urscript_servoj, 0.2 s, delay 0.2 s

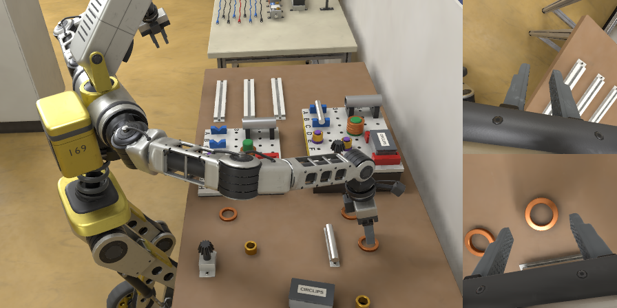R joints 105 65 -123 63 -81 65 27, 505 -551 64, 18 -11 -98, -50 -86 0, 72. L joints 92 89 -69 115 -98 101 -76, 378 456 224, 28 20 -94, 95 -16 25, 26. Torso joints 392. Base. Camera -155 -1159 976, 35 71 -61, 88 -48 -6
servoj([1.8344, 1.1351, -2.1399, 1.1082, -1.4172, 1.1399, 0.4691]) # right
rq_move(88) # right
servoj([1.6136, 1.5574, -1.2079, 1.9988, -1.7097, 1.7598, -1.3233]) # left
rq_move(194) # left
set_torso([0.392])
set_base([0.000, 0.000, 0.0000])

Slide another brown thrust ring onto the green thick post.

servoj([1.8099, 1.1248, -2.1363, 1.0817, -1.4052, 1.1229, 0.4540]) # right
